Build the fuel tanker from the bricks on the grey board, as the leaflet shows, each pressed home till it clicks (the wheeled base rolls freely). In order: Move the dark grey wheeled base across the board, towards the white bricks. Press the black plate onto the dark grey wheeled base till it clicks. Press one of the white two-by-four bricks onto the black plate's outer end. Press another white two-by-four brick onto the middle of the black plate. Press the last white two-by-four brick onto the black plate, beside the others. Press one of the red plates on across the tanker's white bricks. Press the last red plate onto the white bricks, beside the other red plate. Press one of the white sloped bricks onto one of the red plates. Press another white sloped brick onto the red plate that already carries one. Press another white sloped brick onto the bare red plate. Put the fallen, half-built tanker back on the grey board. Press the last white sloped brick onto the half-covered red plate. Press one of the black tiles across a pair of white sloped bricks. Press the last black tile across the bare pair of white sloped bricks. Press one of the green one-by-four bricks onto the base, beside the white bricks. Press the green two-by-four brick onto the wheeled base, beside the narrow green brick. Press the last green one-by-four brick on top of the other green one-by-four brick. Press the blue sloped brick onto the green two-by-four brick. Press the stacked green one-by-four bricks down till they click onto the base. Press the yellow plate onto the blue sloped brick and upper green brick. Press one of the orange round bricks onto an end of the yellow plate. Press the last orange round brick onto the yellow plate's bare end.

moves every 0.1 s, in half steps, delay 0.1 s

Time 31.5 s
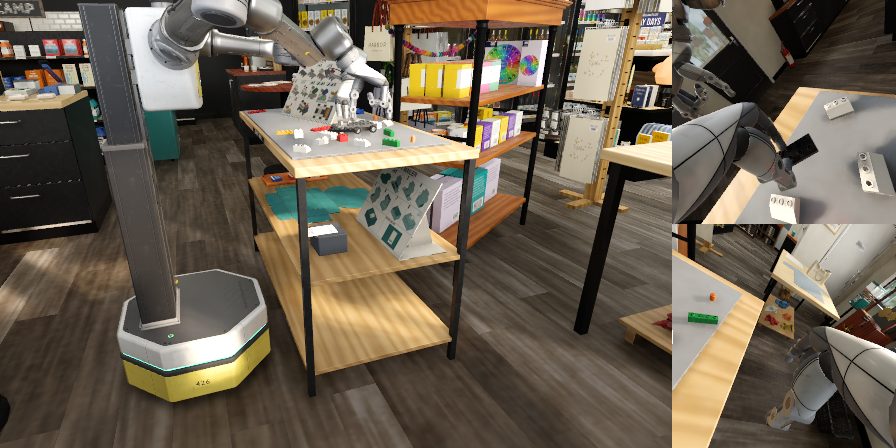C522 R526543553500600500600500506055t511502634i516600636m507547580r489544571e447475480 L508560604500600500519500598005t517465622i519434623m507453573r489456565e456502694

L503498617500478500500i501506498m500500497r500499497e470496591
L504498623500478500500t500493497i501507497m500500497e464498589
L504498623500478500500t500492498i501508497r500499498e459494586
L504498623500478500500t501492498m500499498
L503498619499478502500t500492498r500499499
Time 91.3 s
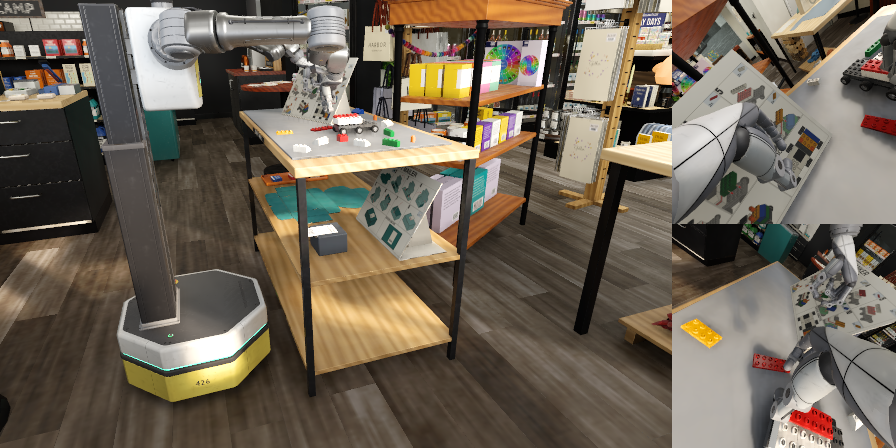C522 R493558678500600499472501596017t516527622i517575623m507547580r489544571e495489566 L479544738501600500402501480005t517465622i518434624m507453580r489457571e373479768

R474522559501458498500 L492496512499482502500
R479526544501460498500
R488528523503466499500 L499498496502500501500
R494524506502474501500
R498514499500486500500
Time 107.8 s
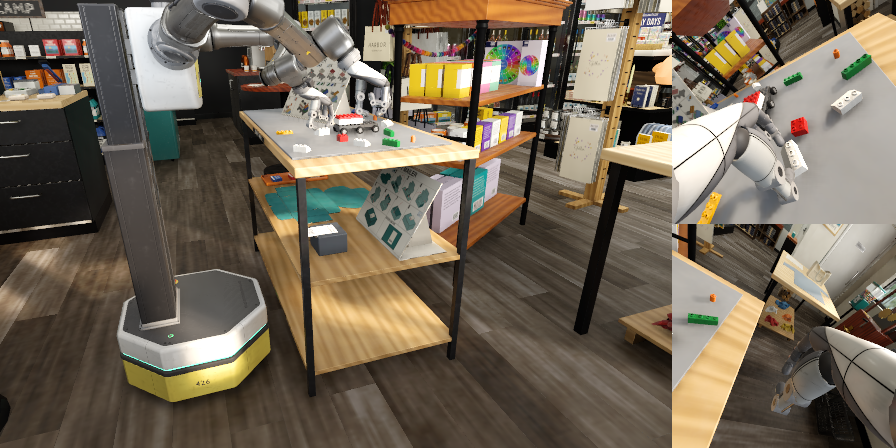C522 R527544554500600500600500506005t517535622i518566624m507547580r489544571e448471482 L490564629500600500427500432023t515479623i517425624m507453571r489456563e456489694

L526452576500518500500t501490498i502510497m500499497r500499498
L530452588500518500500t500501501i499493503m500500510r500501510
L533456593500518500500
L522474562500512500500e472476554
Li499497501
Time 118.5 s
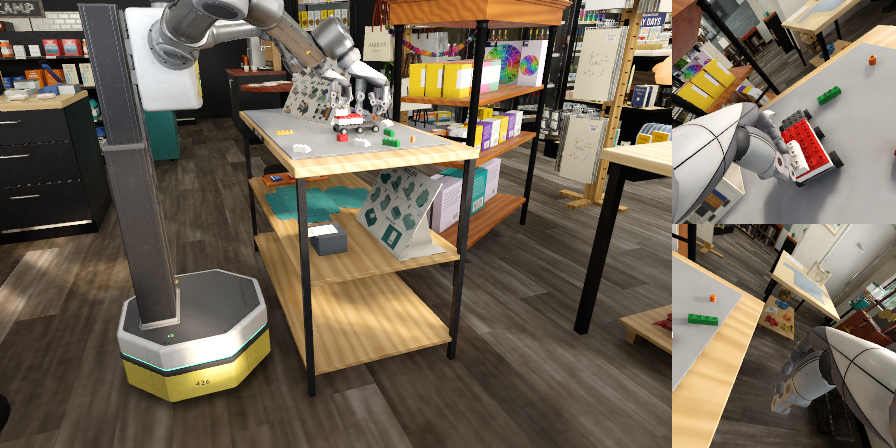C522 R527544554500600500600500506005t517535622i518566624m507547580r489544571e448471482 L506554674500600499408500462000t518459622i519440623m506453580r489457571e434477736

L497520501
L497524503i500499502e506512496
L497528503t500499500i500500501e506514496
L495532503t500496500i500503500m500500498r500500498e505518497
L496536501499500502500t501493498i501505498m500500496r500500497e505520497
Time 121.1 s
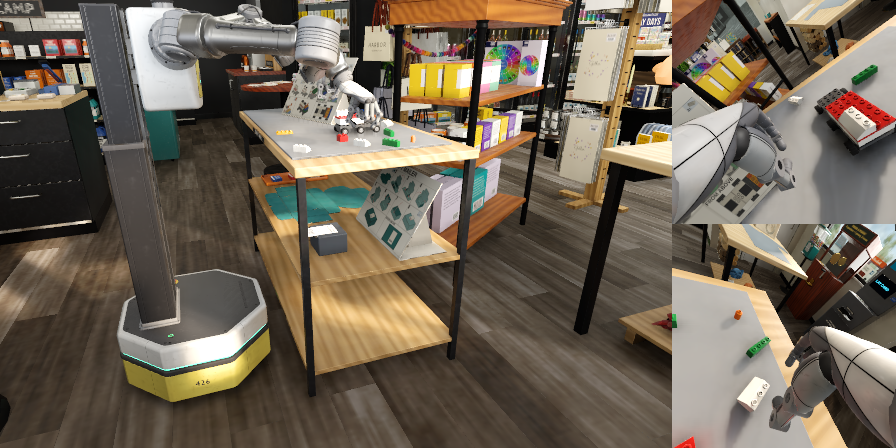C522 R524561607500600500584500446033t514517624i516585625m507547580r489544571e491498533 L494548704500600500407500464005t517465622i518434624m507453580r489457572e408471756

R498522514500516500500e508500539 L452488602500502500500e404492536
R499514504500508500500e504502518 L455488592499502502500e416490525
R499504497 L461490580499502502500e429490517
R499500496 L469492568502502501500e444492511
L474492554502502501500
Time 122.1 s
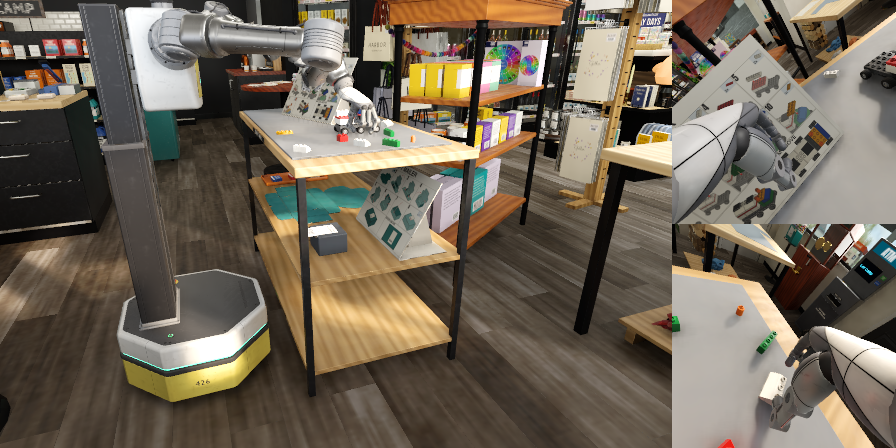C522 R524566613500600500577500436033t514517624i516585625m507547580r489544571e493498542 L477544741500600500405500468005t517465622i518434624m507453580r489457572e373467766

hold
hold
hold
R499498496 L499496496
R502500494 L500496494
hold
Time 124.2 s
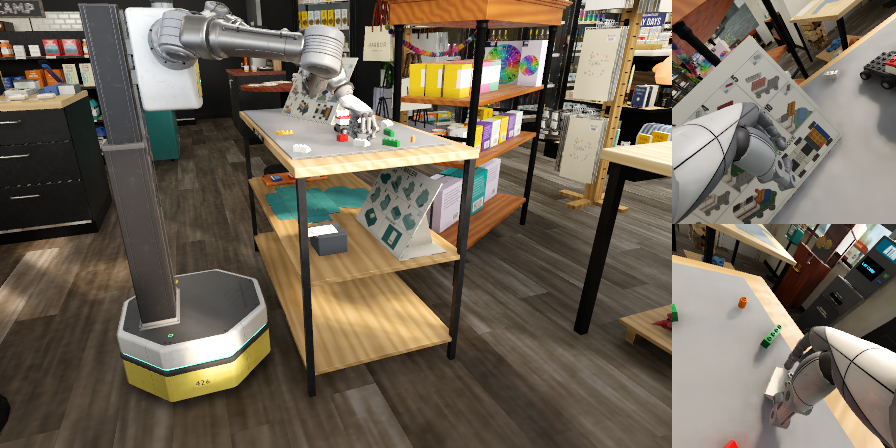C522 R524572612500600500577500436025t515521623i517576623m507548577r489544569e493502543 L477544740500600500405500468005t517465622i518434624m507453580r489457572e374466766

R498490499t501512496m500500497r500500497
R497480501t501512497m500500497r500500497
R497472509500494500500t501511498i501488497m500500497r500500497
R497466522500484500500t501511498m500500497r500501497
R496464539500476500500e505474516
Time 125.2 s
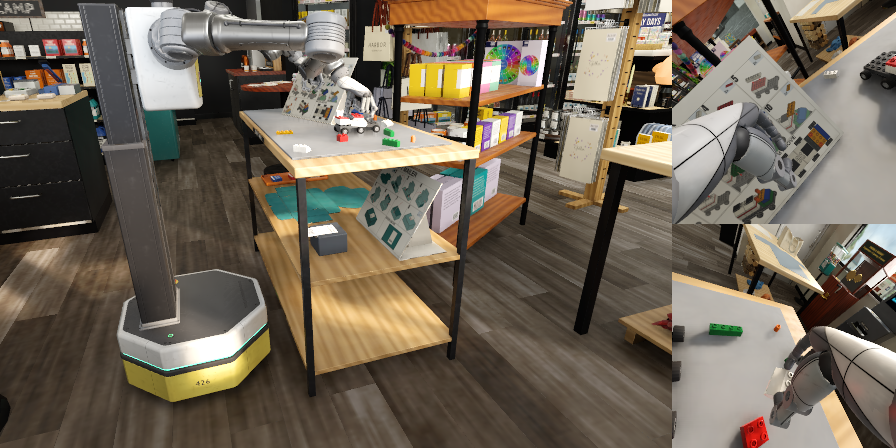C522 R522557632500600500593500464025t515522622i517577624m507548569r489546561e495493551 L477544740500600500405500468005t517465622i518434624m507453580r489457572e374466766

R491450604502466501500e504474571
R490456606502466501500e501478574
R492466601503466499500e496484570
R493478592503466499500e494490561
R492488582503468499500 Le504502499
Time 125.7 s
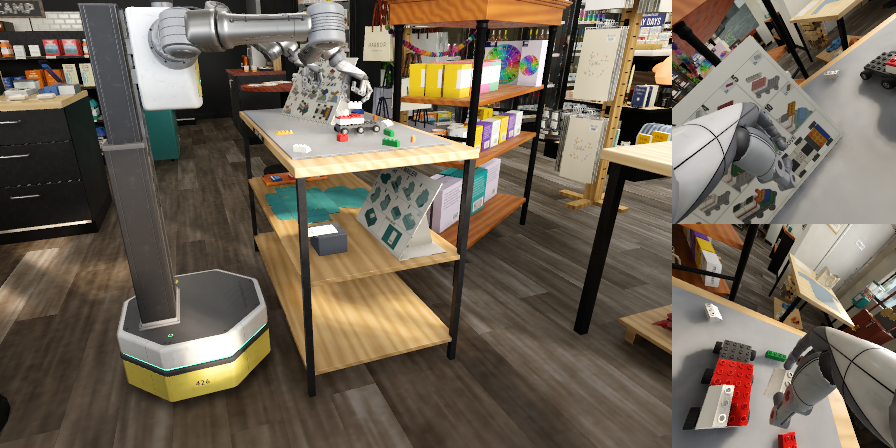C522 R520546660499600500600501495025t515521623i517577624m507549568r489546561e495486569 L477544740500600500405500468005t517465622i518434624m507453580r489457572e374466766

R493492571503468499500
R495502559502466501500
R496510545502466501500
R498514527503472499500
R499518510503480499500
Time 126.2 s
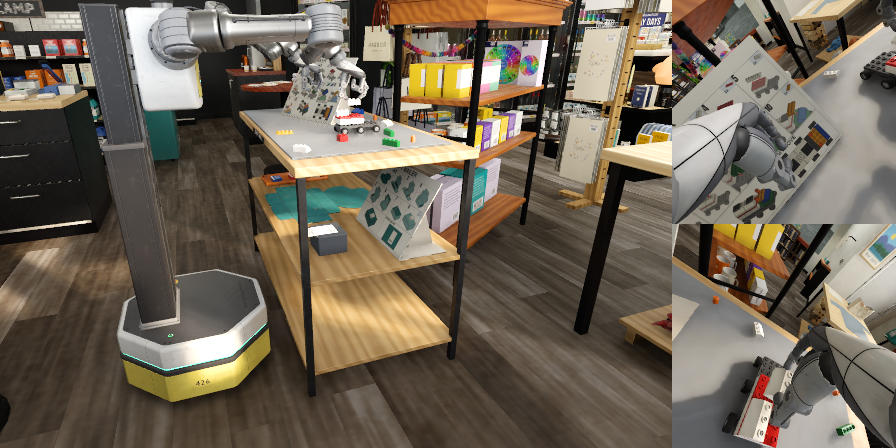C522 R519546677499600499597501525025t515521623i517577624m507549568r489546561e494486580 L477544740500600500405500468005t517465622i518434624m507453580r489457572e374466766

R498512499
R499504496502496501500
hold
hold
R501502496503500499500
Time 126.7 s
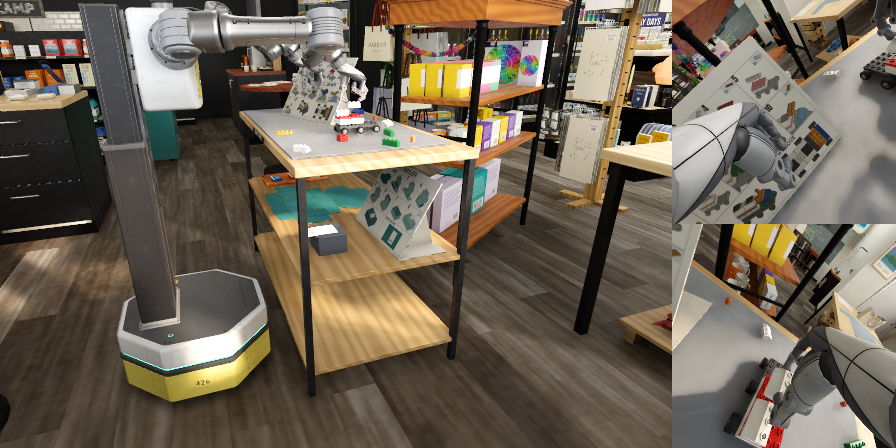C522 R519549678499600500595501532025t515521623i517577624m507549568r489546561e494488579 L477544740500600500405500468005t517465622i518434624m507453580r489457572e374466766

R503508497505500497500
R503514497
R499518496
R497516497
R495512496
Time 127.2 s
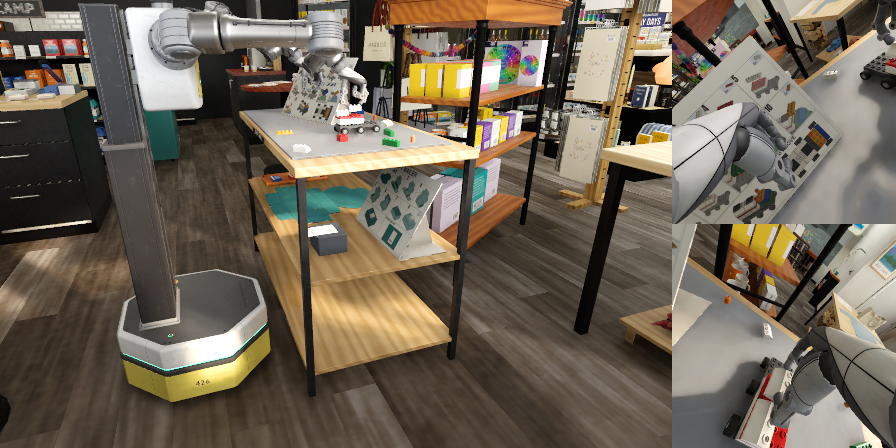C522 R520552678500600502595499532025t515521623i517577624m507549568r489546561e494491578 L477544740500600500405500468005t517465622i518434624m507453580r489457572e374466766

R497506497
R497504497
R497502497
R497502497
R499502497
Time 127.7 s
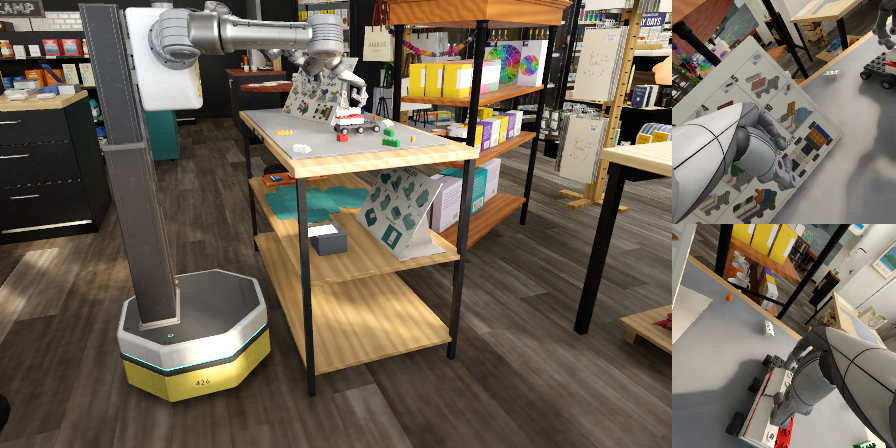C522 R519554678500600502595499532025t515521623i517577624m507549568r489546561e494493578 L477544740500600500405500468005t517465622i518434624m507453580r489457572e374466766

R499504497
R499504497
R499506497
hold
hold
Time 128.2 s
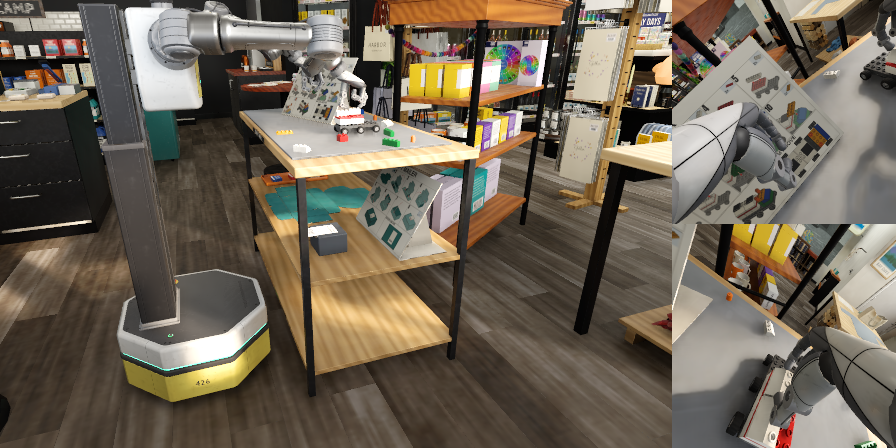C522 R519555678500600502595499532025t515522622i517577624m507549568r489546561e494493578 L477544740500600500405500468005t517465622i518434624m507453580r489457572e374466766

R499500496
R499494496
R499494496501502498500
R497496497501502496500
hold
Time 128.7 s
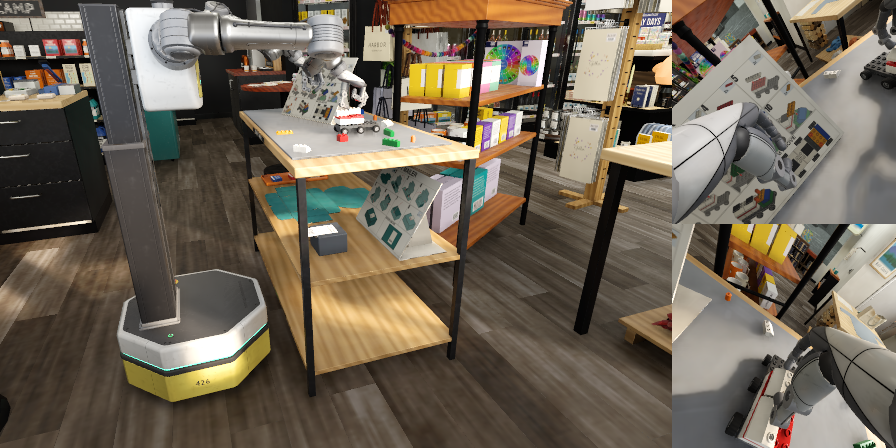C522 R519554678501600502595499531025t515521623i517577624m507549568r489546561e494493578 L477544740500600500405500468005t517465622i518434624m507453580r489457572e374466766

Rt503512497r499501500
R499502497
R499504497
R499504497t503511498
R499506497
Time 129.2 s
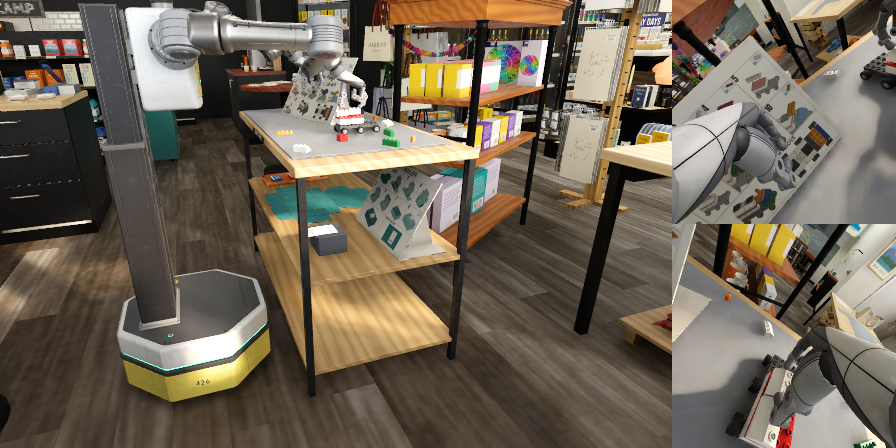C522 R519555678502600502595498531025t515522622i517577624m507549568r488547561e494493578 L477544740500600500405500468005t517465622i518434624m507453580r489457572e374466766

Rt503511498i501488495
Rt503511498
Rt503511498
Rt503511499
Rt504511499
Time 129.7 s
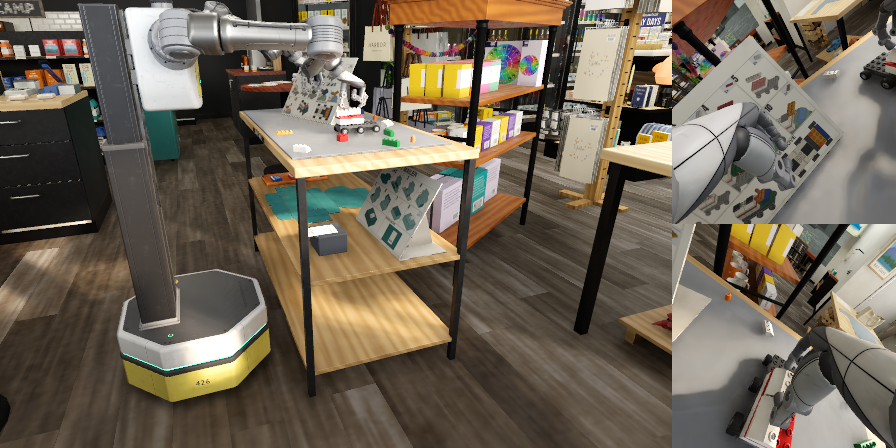C522 R519555678501600502595498531025t515521622i517577624m507549568r488547561e494494578 L477544740500600500405500468005t517465622i518434624m507453580r489457572e374466766

Rt504511499
R497500497t504511499
R497496497t504511499
R499496497t504511498e499492502
R499496497503500499500t504512497e501496504
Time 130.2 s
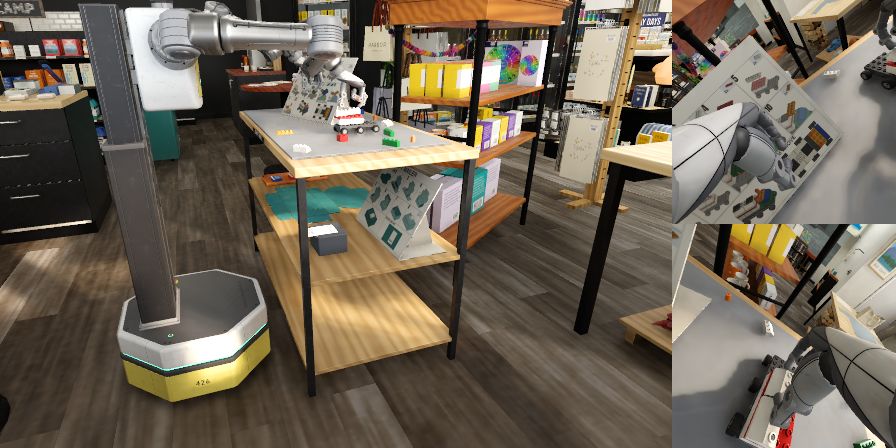C522 R519555678501600502595498531025t515521623i517576624m507549568r488547561e494493578 L477544740500600500405500468005t517465622i518434624m507453580r489457572e374466766

Rt504512497
R497500497t504512497
Rt504512498
R499502497t504512498
R499504497t504511498
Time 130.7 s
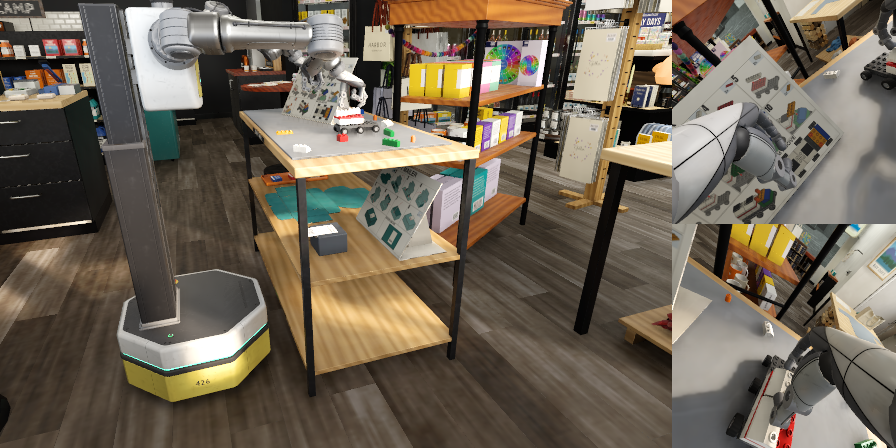C522 R519554678502600503595497531025t515521623i517577624m507549568r488547561e494493578 L477544740500600500405500468005t517465622i518434624m507453580r489457572e374466766

R499506497t504511498
Rt504511498
Rt504511498
R499506497t504511498
Rt504511498
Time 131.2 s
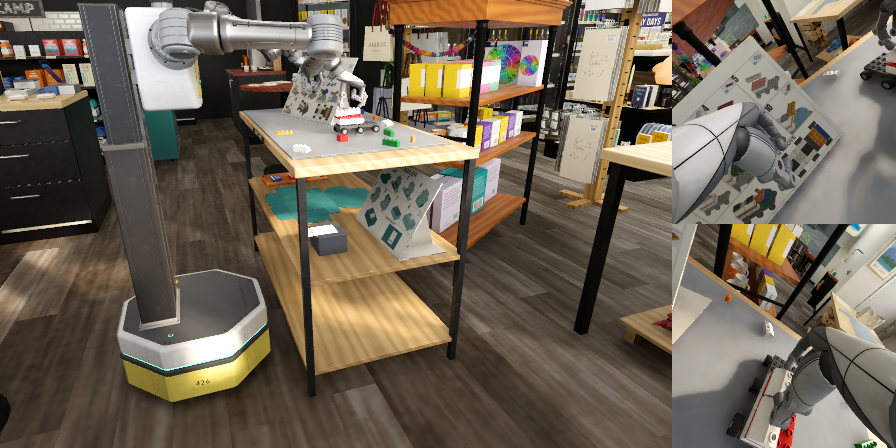C522 R519555678501600503595498531025t515521622i517577624m507549568r488547561e494493578 L477544740500600500405500468005t517465622i518434624m507453580r489457572e374466766

Rt504511498
Rt504511499
R499500496t504511499
R499494496t504511499
R499494497t504511498
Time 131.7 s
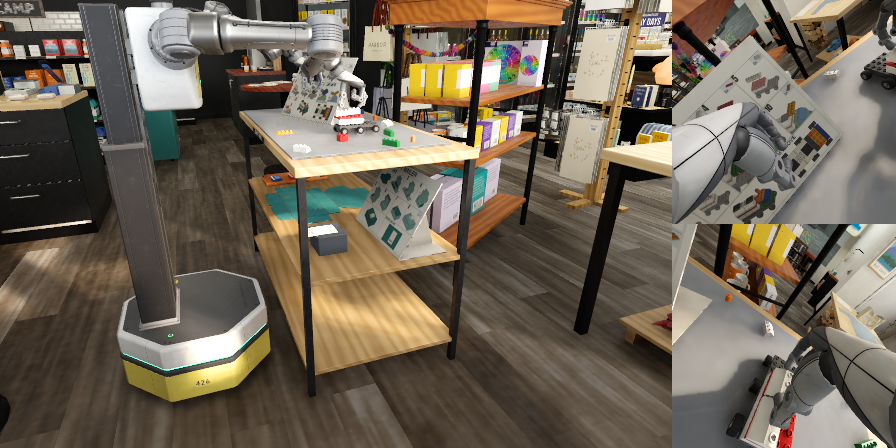C522 R519555678501600503595498531025t515521623i517576623m507549568r488547561e494493578 L477544740500600500405500468005t517465622i518434624m507453580r489457572e374466766

R497496497502500501500t504512497
Rt504512497
R497500497502500501500t504512497
Rt504512498
R499502497t504512498
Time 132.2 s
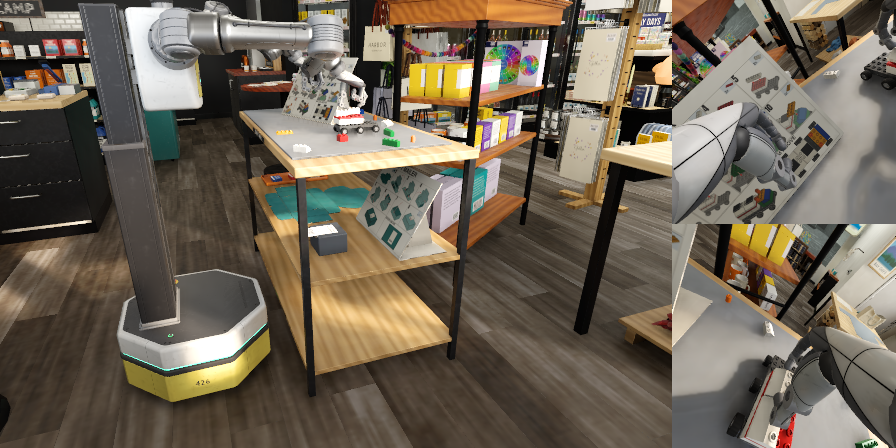C522 R519554678501600504595498531025t515521623i517576623m507549568r488547561e494493578 L477544740500600500405500468005t517465622i518434624m507453580r489457572e374466766

R499504497t504512498
R499506497t504511498
Rt504511498
Rt504511498
Rt504511498
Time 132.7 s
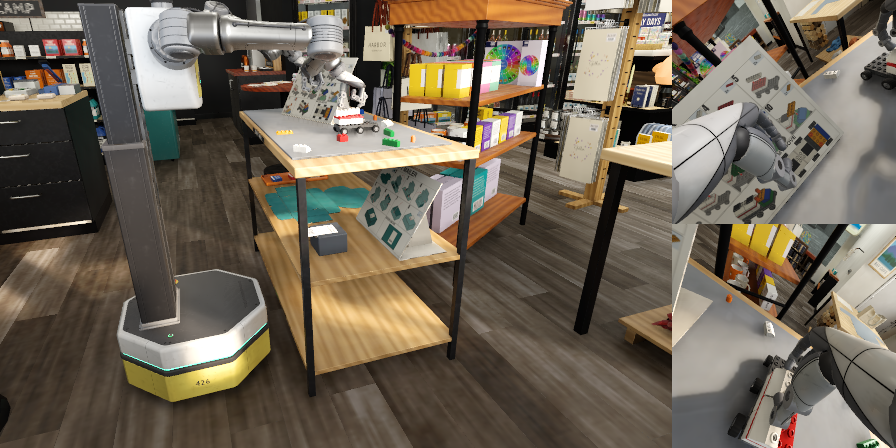C522 R519555678501600504595498531025t515521622i517577623m507549568r488547561e494494578 L477544740500600500405500468005t517465622i518434624m507453580r489457572e374466766

Rt504511498
Rt504511498
Rt504511498
R499500496t504511498
R499494496t504511498
R500494494502500501500t504511498
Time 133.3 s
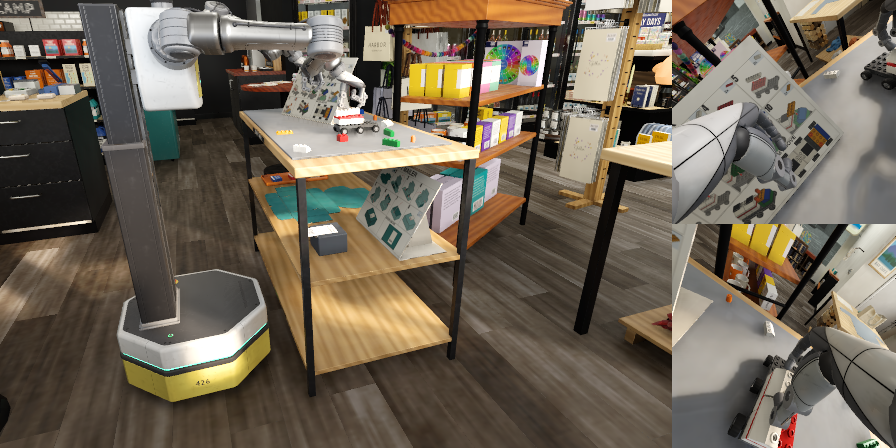C522 R519555678500600504595498531025t515521622i517576623m507549568r488547561e494494578 L477544740500600500405500468005t517465622i518434624m507453580r489457572e374466766

R500496494503500503500t505512498
Rt505512498
R497498497t505512498
R497502497t505512498
R499504497t505512497
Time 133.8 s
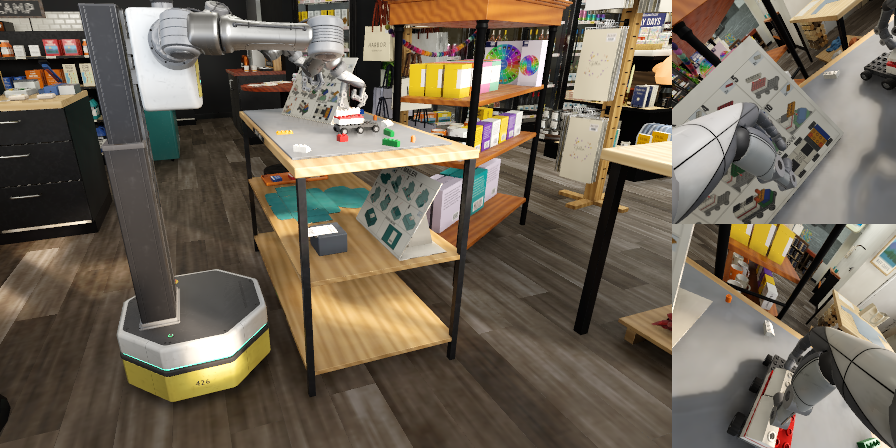C522 R519554677499600505595499531025t515521623i517576623m507549568r488547561e494494577 L477544740500600500405500468005t517465622i518434624m507453580r489457572e374466766

Rt505511498
R499506497t505511498
R499506497t505511498
Rt505511498
R499506497t505511499
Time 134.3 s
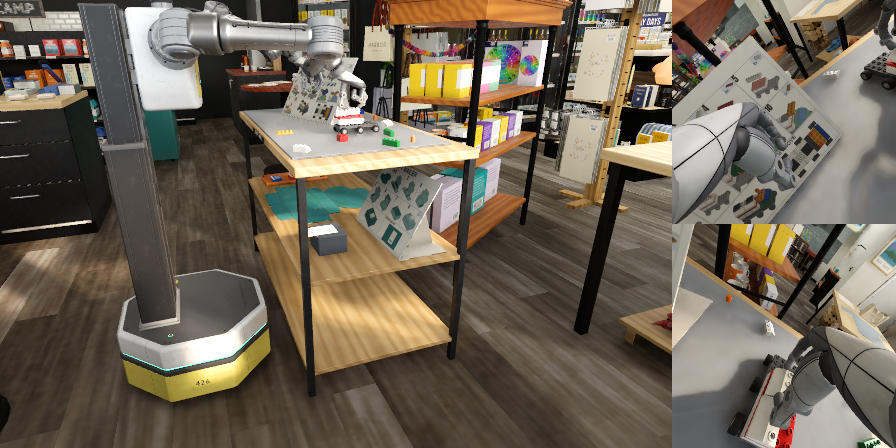C522 R519555677499600505595500531025t515521622i517577623m507549568r488547561e494494577 L477544740500600500405500468005t517465622i518434624m507453580r489457572e374466766

Rt505511499
Rt505511499
Rt505511499
Rt505511499
R499502497t505511499
R499496497t505511499
R499496497499500497500t505511498
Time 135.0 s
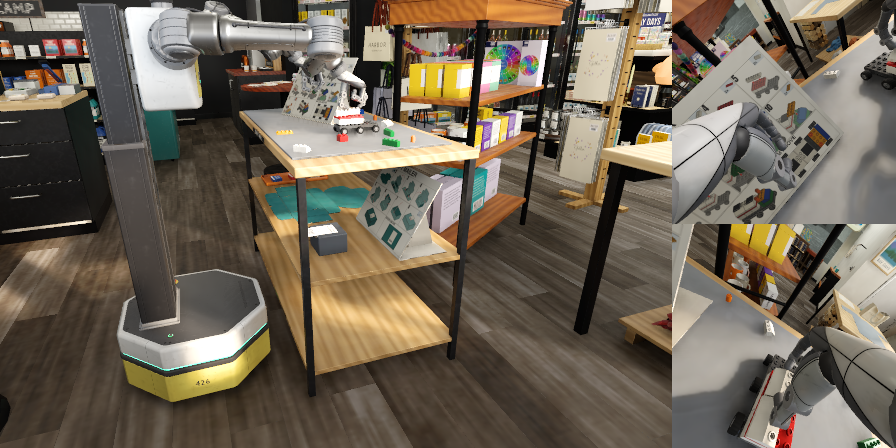C522 R519555677499600505595500531025t515521622i517576623m507549568r488547561e494494577 L477544740500600500405500468005t517465622i518434624m507453580r489457572e374466766

R498496499t505512498
Rt505512497
R498498499t505512498
R499500497t505512498
R499504497t505512498
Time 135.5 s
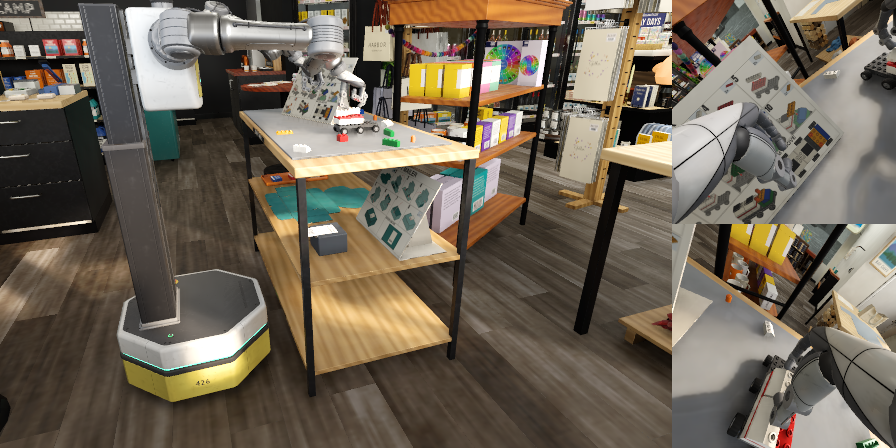C522 R519554678500600504595499531025t515521623i517576623m507549568r488547561e494494577 L477544740500600500405500468005t517465622i518434624m507453580r489457572e374466766

R499504497t505512497
R497506497t505511498
Rt505511498
Rt505511498
Rt505511498
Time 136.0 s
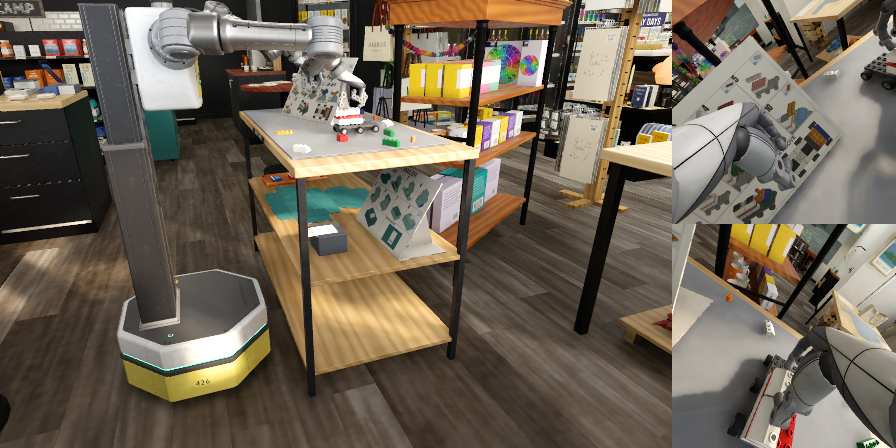C522 R519555678499600504595499531025t515521622i517577623m507549568r488547561e494494577 L477544740500600500405500468005t517465622i518434624m507453580r489457572e374466766

Rt505511498
Rt505511499
Rt505511499
R499500496t505511499
R499498496t505511498
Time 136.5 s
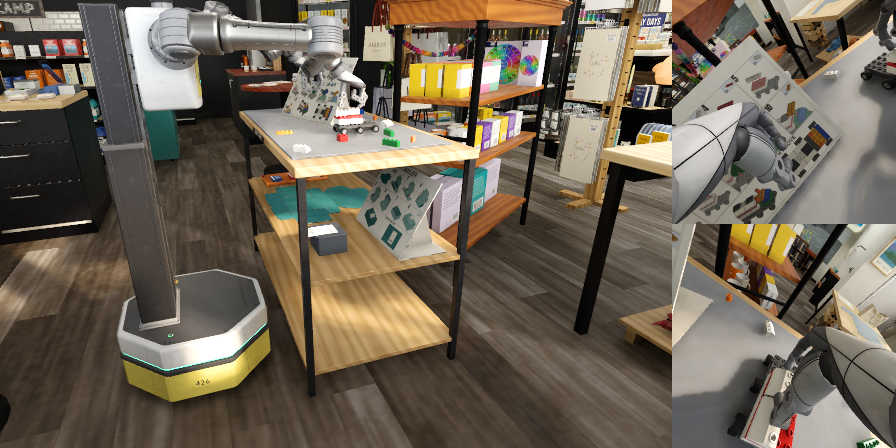C522 R519555678499600504595500531025t515521622i517577623m507549568r488547561e494494578 L477544740500600500405500468005t517465622i518434624m507453580r489457572e374466766

R501496498497500501500t505511498
R499496497497500503500t505511498
R499496497499500504500t505512498
Rt505512498
Rt505512498
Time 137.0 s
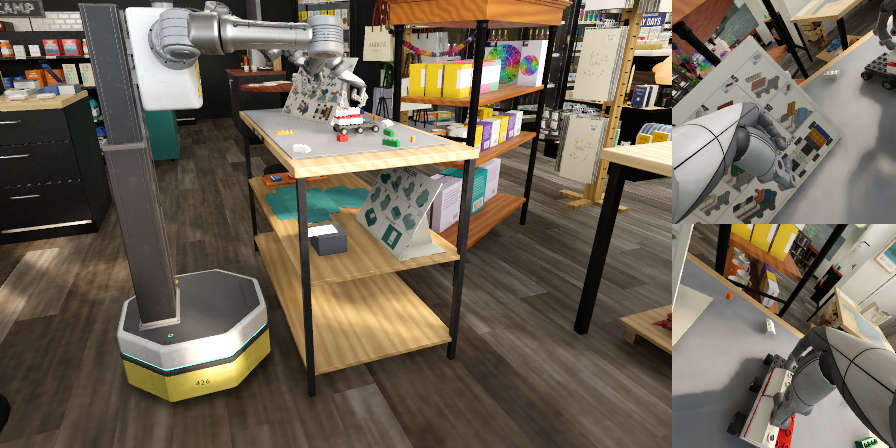C522 R519555678497600502595502531025t515521622i517577623m507549568r488547561e494493578 L477544740500600500405500468005t517465622i518434624m507453580r489457572e374466766

Rt505512498
Rt505512498
R497500497t505512498
Rt506512497
Rt506512497
R499500497t506512497
Rt506512498
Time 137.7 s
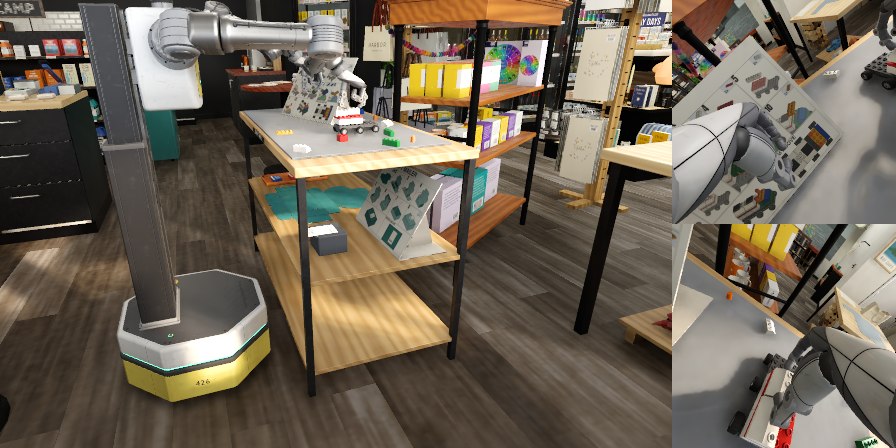C522 R519555678497600502595502531025t515521623i517577623m507549568r488547561e494493578 L477544740500600500405500468005t517465622i518434624m507453580r489457572e374466766

R499502497t506511498
Rt506511498
Rt506511498
R499502497t506511498
Rt506511498
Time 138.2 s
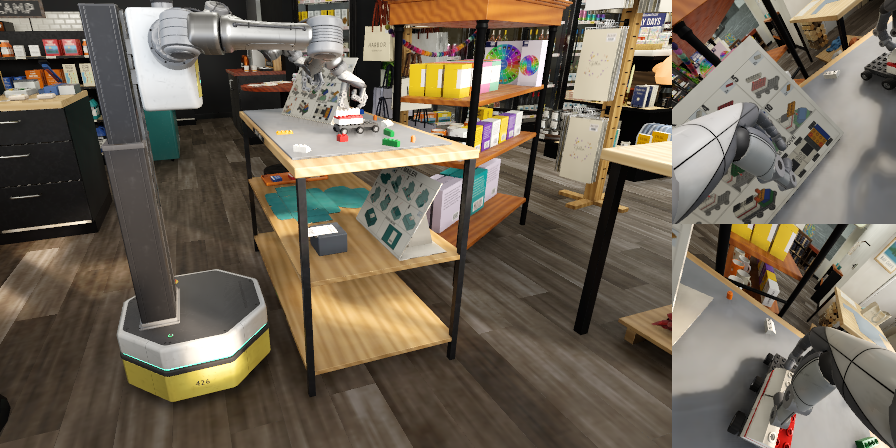C522 R519555678497600502595502531025t515521623i517577623m507549568r488547561e494493578 L477544740500600500405500468005t517465622i518434624m507453580r489457572e374466766

Rt506511498
Rt505509498i501491497
R499500497t502503500i500496499e500496506
R499498497t500499500i500501500
hold
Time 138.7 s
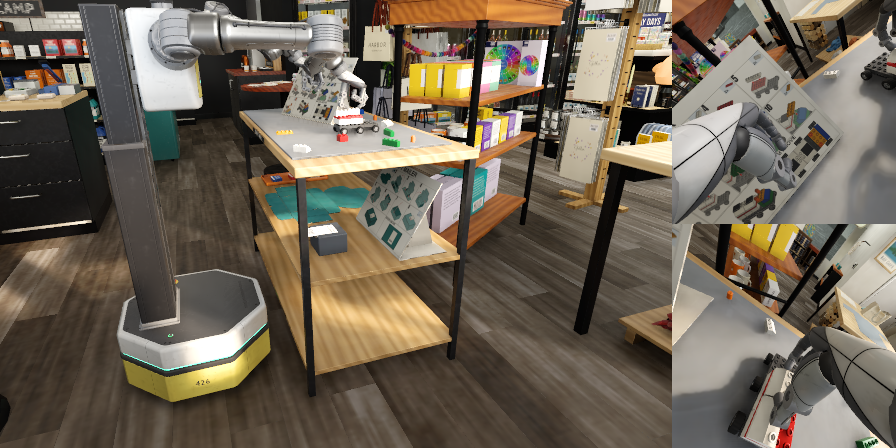C522 R519555678497600502595502531025t515521622i517577623m507549568r488547561e494493578 L477544740500600500405500468005t517465622i518434624m507453580r489457572e374466766

R499496497t500499500i500502500
Rt500498500
R497496497t499497501i499504500m500500501r500499501
Ri499504500m500499506r500498505
R499496497t500499500r501497507
